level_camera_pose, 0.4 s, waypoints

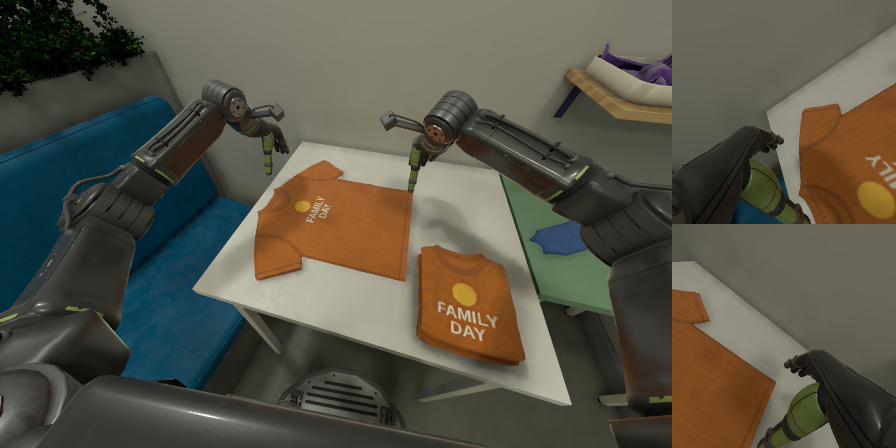R 205 364 494, -1 100 1, 27 0 96, 96, tips 15 -12 123, 21 106 124, 4 106 125, -13 107 122, -28 104 102. L -173 376 580, 7 100 -4, -24 -2 -97, 96, tips 15 12 123, 21 -106 124, 4 -106 125, -13 -107 122, -28 -104 102. Base. Head 9 49. Camera 492, 0 75 66, 100 0 0
R551591374499600501527500596096t500500500i500500500m500500500r500500500l500500500 L457594395507600496476498403096t500500500i500500500m500500500r500500500l500500500 B500500500 E500500

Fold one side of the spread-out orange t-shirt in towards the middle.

L462592398501600500473500404096
